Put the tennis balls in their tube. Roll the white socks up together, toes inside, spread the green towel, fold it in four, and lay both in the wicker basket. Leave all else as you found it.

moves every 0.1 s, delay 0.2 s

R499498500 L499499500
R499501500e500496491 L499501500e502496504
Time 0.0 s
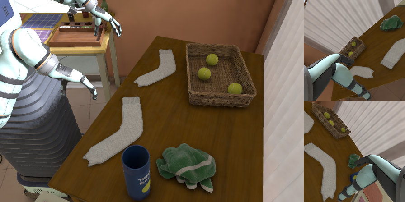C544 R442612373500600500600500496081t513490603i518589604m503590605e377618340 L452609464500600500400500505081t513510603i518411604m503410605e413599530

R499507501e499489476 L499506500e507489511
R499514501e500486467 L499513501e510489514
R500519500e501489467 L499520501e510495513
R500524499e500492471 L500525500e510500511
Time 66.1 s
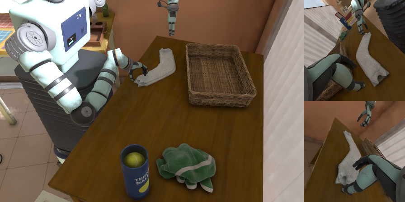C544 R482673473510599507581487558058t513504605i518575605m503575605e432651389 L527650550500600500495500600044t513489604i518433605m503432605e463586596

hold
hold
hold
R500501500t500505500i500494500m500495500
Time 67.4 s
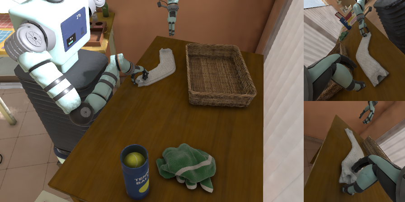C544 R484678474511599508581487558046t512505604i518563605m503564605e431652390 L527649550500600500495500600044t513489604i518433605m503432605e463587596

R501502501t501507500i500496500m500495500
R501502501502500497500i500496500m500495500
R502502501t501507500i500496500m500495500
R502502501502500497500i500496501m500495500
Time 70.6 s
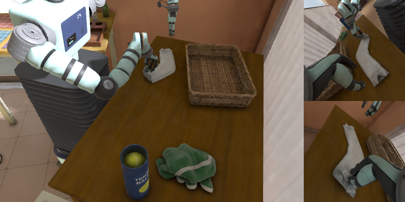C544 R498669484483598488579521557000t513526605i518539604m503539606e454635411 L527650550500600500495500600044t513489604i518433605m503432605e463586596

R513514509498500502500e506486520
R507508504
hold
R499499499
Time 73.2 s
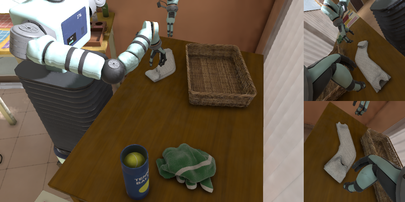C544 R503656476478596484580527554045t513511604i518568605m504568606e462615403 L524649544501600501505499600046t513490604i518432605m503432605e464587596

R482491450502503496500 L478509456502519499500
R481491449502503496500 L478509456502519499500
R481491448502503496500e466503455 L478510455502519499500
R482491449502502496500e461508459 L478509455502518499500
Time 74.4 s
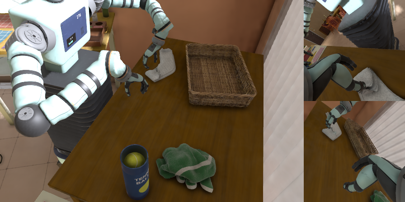C544 R482645410497600498589503545045t513511604i518568605m504568606e412612347 L497665486510599508577487562046t513490604i518432605m503432605e491612564

R483490453502503496500 L500524499
R484491455502503496500 L501520503
R486493463501502497500 L500512503500501500500
R490495473501501498500
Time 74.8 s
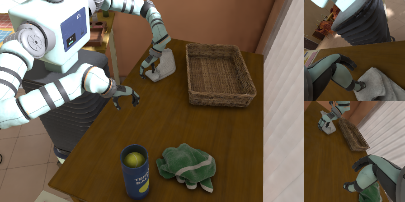C544 R474642389504600502591495541045t513511604i518568605m504568606e387602342 L495675480511599508582486555046t513490604i518432605m503432605e492619556

R495497485500501499500
hold
hold
R498499502500500500500
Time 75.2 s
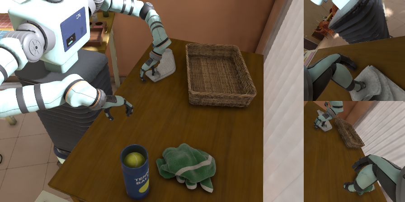C544 R470640376508600504592491539045t513511604i518568605m504568606e376592343 L495678480511599508583486554046t513490604i518432605m503432605e492621556

Lt500501500
hold
R499498501
hold
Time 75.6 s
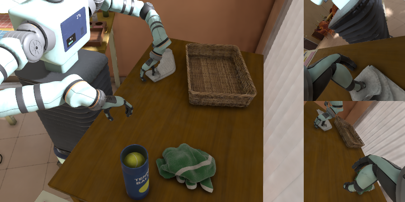C544 R470640376508600504592491538045t513511604i518568605m504568606e376591343 L495678480512599508583486554046t513490604i518432605m503432605e492621556

L500499501
L500500502
hold
L500499501
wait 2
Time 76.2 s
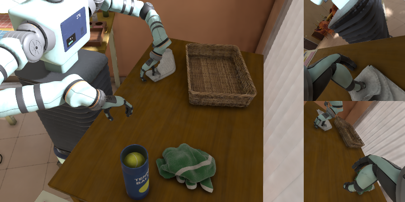C544 R470640376508600504592491538045t513511604i518568605m504568606e376591343 L495679480512599508583486554046t513490604i518432605m503432605e492621556

L500499501t500499500i500501500m500501500
L501499502t500495500i500505500m500505500
L501499502
L501499502t500495500i500505500m500505500
L501499502t500496500i500504500m500504500
L501499502t500496500i500505500m500504500
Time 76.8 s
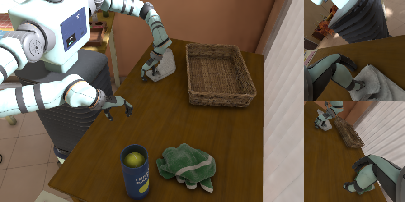C544 R470640376508600504592491538045t513511604i518568605m504568606e376591343 L496679481512599508583486554039t513487604i518435605m504436605e492621556

L501499502t500496500i500504500m500504500
L501499502t500496500i500504500m500504500
L501499502t500496500i500504500m500504500
L501499502t500495500i500504500m500504500
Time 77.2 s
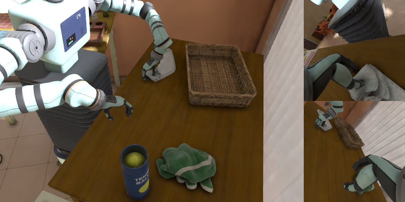C544 R470640376508600504592491538045t513511604i518568605m504568606e376591343 L497679481512599508583486554031t513483604i518441605m504440605e492621556

L501499502t500495500i500504500m500504500
L501499502t500495500i500504500m500504500
L501500502t500495500i500504500m500504500
L501500502t500495500i500505500m500504500
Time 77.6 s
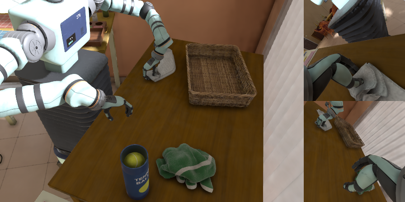C544 R470640376508600504592491538045t513511604i518568605m504568606e376591343 L497679482512599508583486554022t513479605i518445605m504445605e492621557

L501499502t500494500i500505500m500504500
L501499502t500494500i500505500m500505500
L501500502t500493499i500505500m500505500
L501500502t500493499i500506500m500505500
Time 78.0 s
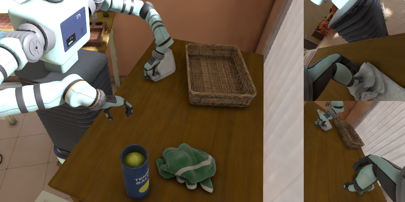C544 R470640376508600504592491538045t513511604i518568605m504568606e376592343 L498678482512599508583486554013t513475605i518451605m504450605e491620557

L501500502t500493500i500506500m500505500
L501500502t500493500i500507499m500506500
Lt500498499i500507497m500506499
Lt500497499i500504499
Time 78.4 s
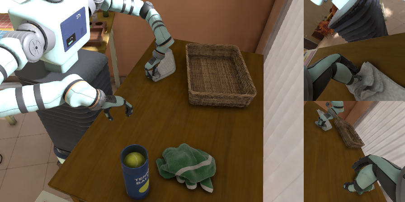C544 R470640376508600504592491538045t513511604i518568605m504568606e376592343 L499678483512599508583486554004t513471605i518455606m504455606e491620557

L500501501t501485495i499508497m500504497
Lt502476491i498513494m501506496
Lt503470487i497517492m501508495
L500497502499499500500
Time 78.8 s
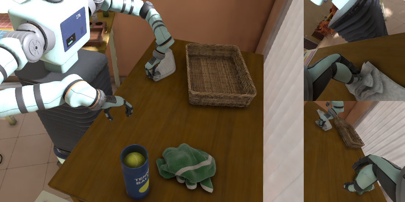C544 R470640376508600504592491538045t513511604i518568605m504568606e376592343 L499678483512599508583486554000t513471605i518459605m503458606e491620557

L502490503496499503500
L504482504493498506500
L508476508490496508500
L512476512488495509500
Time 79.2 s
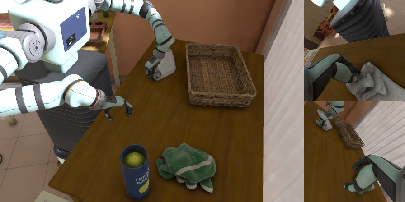C544 R470640376508600504592491538045t513511604i518568605m504568606e376592343 L499677483510599506582489555000t512468605i518460605m504459605e491620558

L516482516487494509500
L519490518487493508500
L522496520487493508500
L523502521487493507500
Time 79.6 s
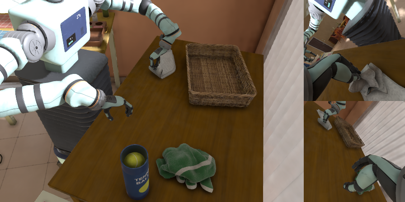C544 R470640376508600504592491538045t513511604i518568605m504568606e376591343 L504668487497599489578509562000t512468605i518460605m504459605e488618566

L523509520489493505500
L520514518492494503500
L516516515495496501500
L511513511498498500500
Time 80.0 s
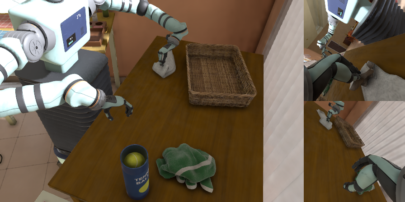C544 R470640376508600504592491538045t513511604i518568605m504568606e376592343 L514669495489595470569529566000t512467605i518460605m504459605e485621570

L504507505
hold
hold
hold
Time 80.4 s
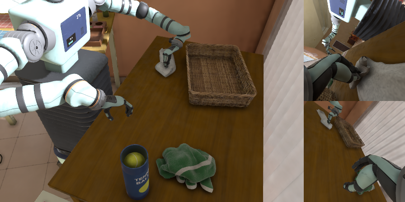C544 R470640376508600504592491538045t513511604i518568605m504568606e376591343 L520674500489593465566534567000t512467605i518460605m504459605e484625568

hold
L500498500
hold
L499498500
hold
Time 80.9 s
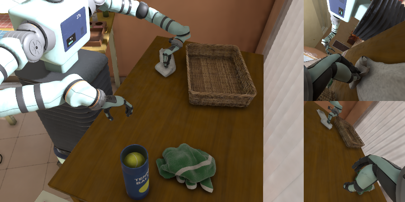C544 R470640376508600504592491538045t513511604i518568605m504568606e376591343 L520674500489593465566533567000t511467605i518460605m504459605e484625568

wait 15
Lt504481492i499508496m499502498
Lt502502499i500489502m499487501
Lt502520500i501471502m499479501
Lt502525500i498472500m500476500
Lt501522500i498479499m500482500
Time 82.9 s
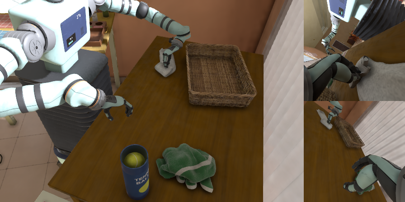C544 R470640376508600504592491538045t513511604i518568605m504568606e376591343 L520674499489593465566533567000t511467604i520459605m504455605e484624568

Lt500511499m500491499
Lt500503500i499497500m500497500
hold
hold
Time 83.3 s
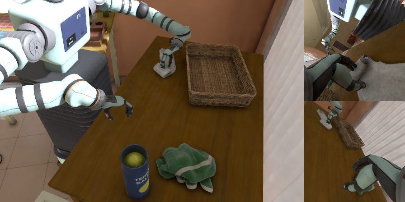C544 R470640376508600504592491538045t513511604i518568605m504568606e376591343 L520674499489593465566533567047t513490604i518431606m503431605e484624568

hold
L502492503e500502499
L504484506e499501500
L502474504501500499500
L499464500503501498500
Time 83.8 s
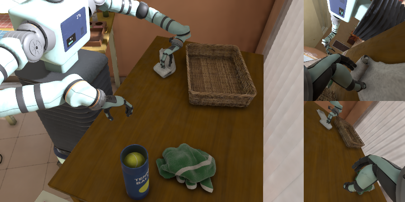C544 R470640376508600504592491538045t513511604i518568605m504568606e376591343 L520673500489593465566533567048t513491605i517430606m503430605e484625568

L493471493507503496500
L487487487511505493500
L484498484513505492500
L484502484513505492500
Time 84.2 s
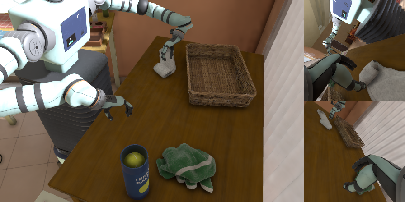C544 R470640376508600504592491538045t513511604i518568605m504568606e376591343 L520661500492595470569527567048t513491605i517430606m503431605e485619570

L484505484513506492500
L484506484514506492500
L485510485513505493500
L487515487512505493500
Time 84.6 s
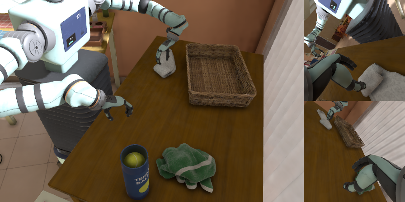C544 R470640376508600504592491538045t513511604i518568605m504568606e376592343 L514663493502600491576504564048t513491605i517430606m503431605e488616567

L491519491508504495500
L496522497504502498500
L499522501
L500519502
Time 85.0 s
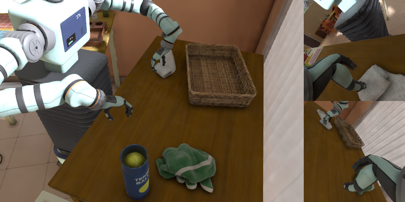C544 R470640376508600504592491538045t513511604i518568605m504568606e376591343 L509670488512599508580486558048t513491605i517430606m503431605e491618560

L501512502
L500504501
hold
Lt500501500
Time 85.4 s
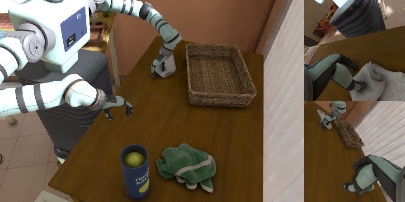C544 R470640376508600504592491538045t513511604i518568605m504568606e376591343 L509678488512599509581485557048t513490605i517430606m503431605e490622559

Lt500498500i500501500m500502500
Lt500495500i500504500m500505500
L501499502m500505500
Li500505500m500505500
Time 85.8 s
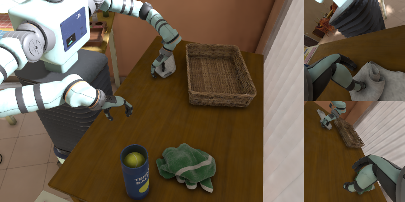C544 R470640376508600504592491538045t513511604i518568605m504568606e376592343 L509678488513599509581485557047t513490605i517431606m503432605e490622558

L501500502t500496500i500505500m500505500
L502500503t500496500i500506500m500505500
Lt500496500i500506500m500505500
L501500502t500495500i500507500m500506500
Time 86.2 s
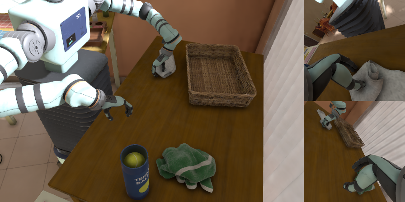C544 R470640376508600504592491538045t513511604i518568605m504568606e376592343 L510678488513599509581485557037t513487605i517437606m503438605e490622559

L502500503i500507500m500506500
Lt500495500i500507500m500506500
L501500502t500495500i500507500m500506500
L501500502t500495500i500507500m500506500
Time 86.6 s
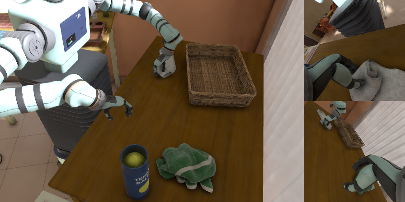C544 R470640376508600504592491538045t513511604i518568605m504568606e376592343 L511678489513599509580484557025t513483605i517445606m503445606e490622559

L501500502t500494500i500507500m500506500
L502500503t500494499i500508499m500506499
Lt500493500i500508499m500506500
L501500502t500493499i500508498m500506499
